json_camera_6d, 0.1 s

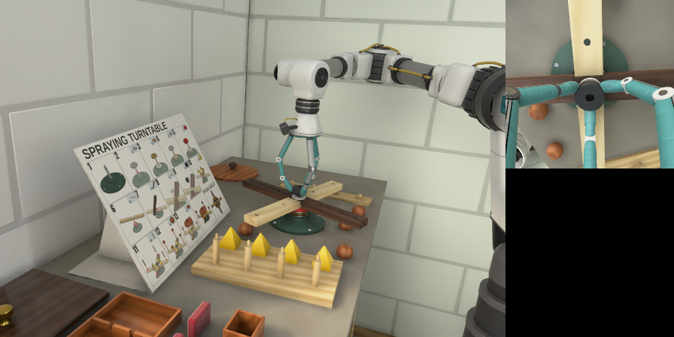R 124 53 1080, -5 95 30, -25 -30 92, 31, tips 0 -22 198, 19 10 199, -18 11 199. Base. Camera 1270, 5 -95 -30
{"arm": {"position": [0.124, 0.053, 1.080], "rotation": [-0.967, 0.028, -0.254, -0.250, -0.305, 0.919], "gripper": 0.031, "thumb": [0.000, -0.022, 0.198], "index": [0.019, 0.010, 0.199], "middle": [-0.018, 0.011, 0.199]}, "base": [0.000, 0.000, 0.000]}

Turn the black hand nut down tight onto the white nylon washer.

{"arm": {"position": [0.125, 0.052, 1.080], "rotation": [-0.912, -0.168, 0.373, 0.406, -0.256, 0.877], "gripper": 0.016, "thumb": [0.000, -0.009, 0.195], "index": [-0.001, 0.002, 0.192], "middle": [0.001, -0.002, 0.191]}, "base": [0.000, 0.000, 0.000]}
